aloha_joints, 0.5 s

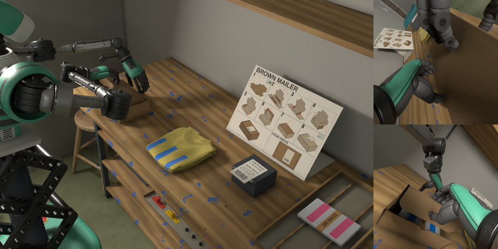R joints 75 24 -90 120 2 -102 94, 483 12 136, 48 -5 -88, 87 -11 48, 34, tips 15 24 124, 21 73 125, 4 74 125, -12 72 122, -27 73 109. L joints 74 13 -62 53 89 -69 -69, 611 -4 69, 16 -1 -99, 9 100 0, 69, tips 15 -5 124, 20 -88 125, 4 -88 125, -12 -89 121, -28 -91 109. Torso joints 245. Base. Camera -389 -1398 1060, 56 59 -58, 72 -69 0
[1.293, 0.233, -1.090, 0.933, 1.557, -1.206, -1.212, 0.71, 0.015, -0.005, 0.124, 0.020, -0.088, 0.125, 0.004, -0.088, 0.125, -0.012, -0.089, 0.121, -0.028, -0.091, 0.109, 1.302, 0.412, -1.576, 2.090, 0.036, -1.784, 1.643, 0.36, 0.015, 0.024, 0.124, 0.021, 0.073, 0.125, 0.004, 0.074, 0.125, -0.012, 0.072, 0.122, -0.027, 0.073, 0.109, 0.245, 0.000, 0.000, 0.000]

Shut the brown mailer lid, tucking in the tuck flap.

[1.293, 0.232, -1.091, 0.933, 1.558, -1.210, -1.216, 0.72, 0.015, -0.005, 0.124, 0.023, -0.089, 0.125, 0.004, -0.088, 0.125, -0.012, -0.088, 0.121, -0.028, -0.091, 0.109, 1.292, 0.398, -1.642, 2.078, -0.082, -1.802, 1.681, 0.33, 0.015, 0.026, 0.124, 0.021, 0.071, 0.125, 0.004, 0.074, 0.125, -0.012, 0.071, 0.122, -0.027, 0.073, 0.109, 0.245, 0.000, 0.000, 0.000]
